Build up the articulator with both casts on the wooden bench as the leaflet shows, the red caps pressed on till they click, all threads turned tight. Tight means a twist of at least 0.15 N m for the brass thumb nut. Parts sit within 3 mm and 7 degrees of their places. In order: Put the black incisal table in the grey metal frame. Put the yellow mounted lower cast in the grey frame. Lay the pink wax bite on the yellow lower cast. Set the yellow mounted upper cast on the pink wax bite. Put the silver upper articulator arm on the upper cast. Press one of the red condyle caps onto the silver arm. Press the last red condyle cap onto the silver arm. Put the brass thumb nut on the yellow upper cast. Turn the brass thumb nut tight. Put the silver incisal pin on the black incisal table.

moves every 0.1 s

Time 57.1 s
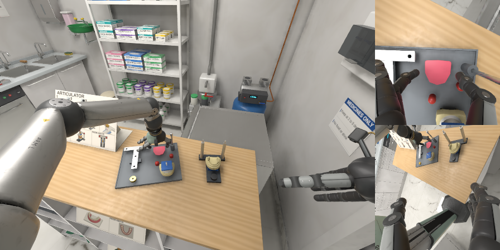C539 R566584298443575535582552522126t500425645i523574647m500574647r477574647e645565220 L461658402494595529599503511074t500547645i523398630m500455646r477398630e421560330

hold
hold
L499503499500499500500
L499507500500498500500
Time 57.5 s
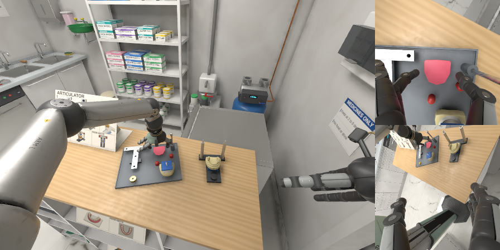C539 R566584298443575535582552522126t500425645i523574647m500574647r477574647e645565220 L462660402494596529599503512074t500547645i523398630m500455646r477398630e421560330

L499513500500497500500
L499516499500497500500t500498500i500499499m500502500r500499499
L499513498t500495500m500505500
L499506499m500505500
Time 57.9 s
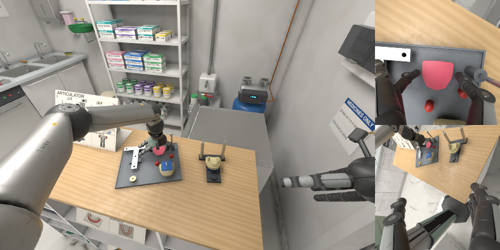C539 R566584298443575535582552522126t500425645i523574647m500574647r477574647e645565220 L462665402493596529599503515069t500545645i523398630m500458646r477398630e423564330

L499502499t500496500i500499499m500505500r500499499
Lt500499500m500501500
Lt500496500i500500499m500506500r500500499
Lt500499500i500499498m500501500r500499499
